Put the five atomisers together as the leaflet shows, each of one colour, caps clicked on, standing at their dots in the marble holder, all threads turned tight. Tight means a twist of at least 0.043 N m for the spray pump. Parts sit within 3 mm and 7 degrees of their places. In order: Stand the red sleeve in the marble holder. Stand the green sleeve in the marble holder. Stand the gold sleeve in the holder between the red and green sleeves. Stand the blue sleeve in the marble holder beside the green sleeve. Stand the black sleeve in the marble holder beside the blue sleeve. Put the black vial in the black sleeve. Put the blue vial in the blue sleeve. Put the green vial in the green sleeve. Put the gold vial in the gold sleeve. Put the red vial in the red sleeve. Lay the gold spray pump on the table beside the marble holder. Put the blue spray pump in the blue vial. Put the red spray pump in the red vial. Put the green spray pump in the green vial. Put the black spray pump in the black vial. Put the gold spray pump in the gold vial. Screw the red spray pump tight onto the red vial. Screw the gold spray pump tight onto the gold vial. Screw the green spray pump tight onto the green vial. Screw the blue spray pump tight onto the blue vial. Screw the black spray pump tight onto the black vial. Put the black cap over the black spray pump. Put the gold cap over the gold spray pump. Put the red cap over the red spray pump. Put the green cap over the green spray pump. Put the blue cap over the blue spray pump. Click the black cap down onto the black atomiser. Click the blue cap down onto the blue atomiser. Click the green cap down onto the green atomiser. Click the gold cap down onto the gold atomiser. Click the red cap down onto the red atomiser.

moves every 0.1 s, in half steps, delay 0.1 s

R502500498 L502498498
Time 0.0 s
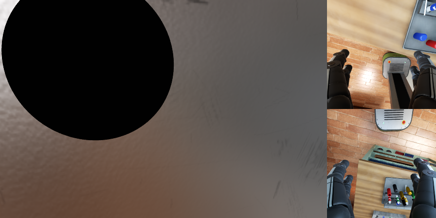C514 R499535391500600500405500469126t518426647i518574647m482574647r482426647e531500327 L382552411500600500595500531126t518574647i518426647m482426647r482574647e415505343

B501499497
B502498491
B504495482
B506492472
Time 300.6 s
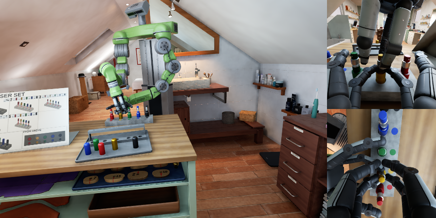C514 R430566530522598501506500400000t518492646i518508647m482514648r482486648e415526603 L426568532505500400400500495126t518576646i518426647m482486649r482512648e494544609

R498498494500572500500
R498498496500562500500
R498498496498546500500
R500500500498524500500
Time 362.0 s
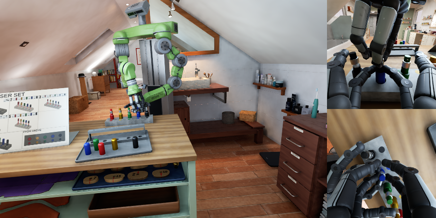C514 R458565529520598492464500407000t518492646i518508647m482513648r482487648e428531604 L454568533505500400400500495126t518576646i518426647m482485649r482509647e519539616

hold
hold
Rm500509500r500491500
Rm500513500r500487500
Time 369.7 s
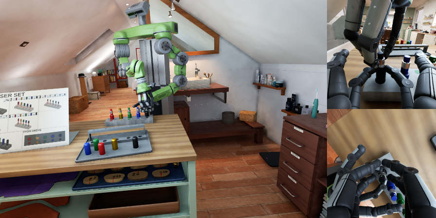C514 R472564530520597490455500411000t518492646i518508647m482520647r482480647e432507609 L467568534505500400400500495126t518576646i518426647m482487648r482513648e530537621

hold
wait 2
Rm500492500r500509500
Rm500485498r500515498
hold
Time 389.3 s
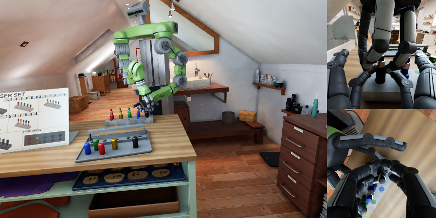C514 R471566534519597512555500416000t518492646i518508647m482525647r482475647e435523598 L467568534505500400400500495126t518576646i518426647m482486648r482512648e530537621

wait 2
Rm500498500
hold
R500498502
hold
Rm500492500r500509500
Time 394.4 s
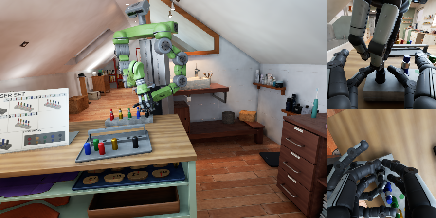C514 R471564531521598494471500404000t518492646i518508647m482520647r482480647e434530603 L467568535505500400400500495126t518576646i518426647m482478647r482522647e531537621

R498434504 L497500554
R498452502 L497500538
hold
hold
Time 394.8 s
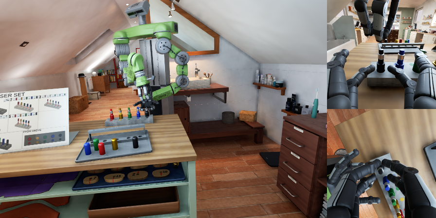C514 R471553530521597493471500404000t518492646i518508647m482520647r482480647e435526600 L467568544505500400400500495126t518576646i518426647m482478647r482522647e534537614

R500498504
R500498504
R500496504 L500496504
R498480504 L500480502
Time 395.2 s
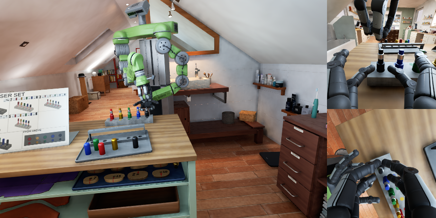C514 R471553530521597494471500404000t518492646i518508647m482520647r482480647e435525600 L467568544505500400400500495126t518576646i518426647m482478647r482522647e534537613

R498462502 L498462502e510494502
R498454502 L500454504e516500502
R500456504 L500456504e518506502
R500474504 L500472502e510504502
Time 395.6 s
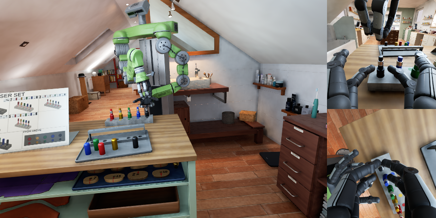C514 R471545531521597494471500404000t518492646i518508647m482520647r482480647e435521598 L467560544505500400400500495126t518576646i518426647m482478647r482522647e537537614

R500488502 Le502502502
hold
R498498502
hold
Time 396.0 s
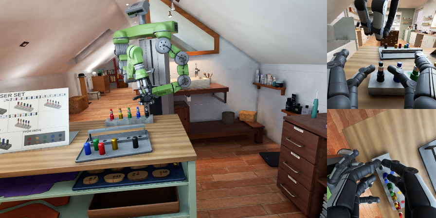C514 R471543530521598494471500404000t518492646i518508647m482520647r482480647e436520598 L467558544505500400400500495126t518576646i518426647m482478647r482522647e537537614

hold
hold
R498498504
hold
R498498504
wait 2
B498502499
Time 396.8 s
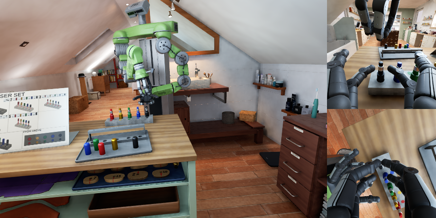C514 R471543531521598494471500404000t518492646i518508647m482520647r482480647e435520598 L467558544505500400400500495126t518576646i518426647m482478647r482522647e537537614

B493507495
L500498504 B486514489
B479522483
B472529478
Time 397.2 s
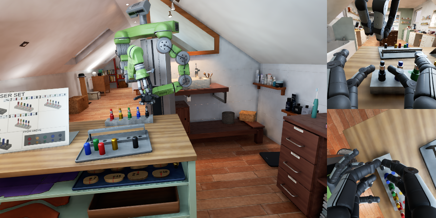C514 R473543532522597493469500405000t518492646i518508647m482520647r482480647e439520600 L469558545503500400400501497126t518576646i518426647m482478647r482522647e541537614

B466535474
B462540470
B458544466
B456546464
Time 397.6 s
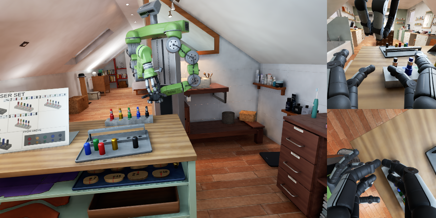C514 R487543538520597491460500409000t518492646i518508647m482520647r482480647e460520609 L485558552493500400400500507126t518576646i518426647m482478647r482522647e563537612

B454548463
B454549463
B455548464
B457545466
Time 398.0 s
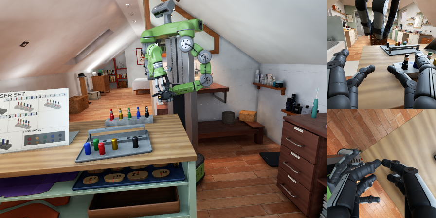C514 R501543543519598489451500413000t518492646i518508647m482520647r482480647e478520615 L500558556483500401401500517126t518576646i518426647m482478647r482522647e581537610

B461541469
B465537472
B470532475
B476525480
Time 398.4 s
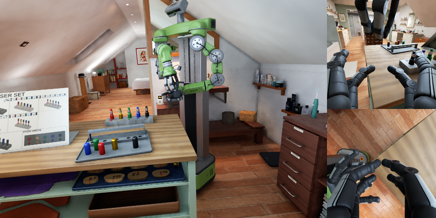C514 R516543546518598487442500418000t518492646i518508647m482520647r482480647e502520621 L516557559473500404404500527126t518576646i518426647m482478647r482522647e604537604

B482518486
B489510492
B496504496
B499505495
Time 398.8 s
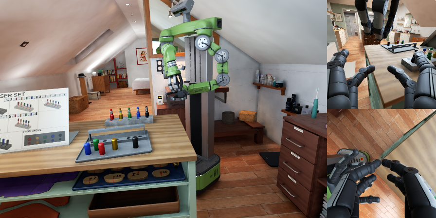C514 R520543546517598487440500420000t518492646i518508647m482520647r482480647e509520622 L521557560470500404404500530126t518576646i518426647m482478647r482522647e609537602

B500511489
B499518481
B498525474
B497532467
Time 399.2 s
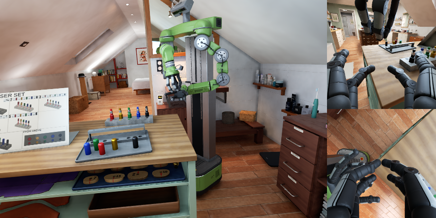C514 R517543544517597486436500424000t518492646i518508647m482520647r482480647e512520619 L518558557466500406406501534126t518576646i518426647m482478647r482522647e612537594

B497537461
B497542455
B498547450
B498551446
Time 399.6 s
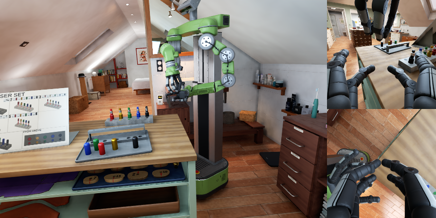C514 R515543537515597484426500433000t518492646i518508647m482520647r482480647e519520612 L518557550453500412412500547126t518576646i518426647m482478647r482522647e615537574

B498553443
B498556440
B498559438
B498559437
